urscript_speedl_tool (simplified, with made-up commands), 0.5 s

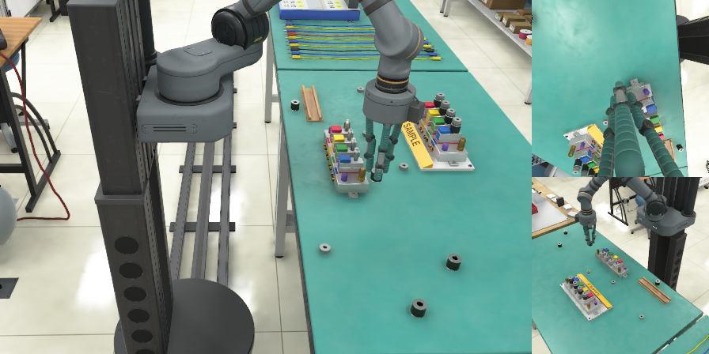R 265 660 963, 1 100 -1, -92 1 -39, 24. Base. Camera 759, 2 58 81, 100 -3 0

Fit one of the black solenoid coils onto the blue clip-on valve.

speedl(in_tool([-0.169, -0.015, -0.065, 0.00, 0.00, 0.00]), a=5)
rq_move(217)
set_base([0.000, 0.000, 0.000])
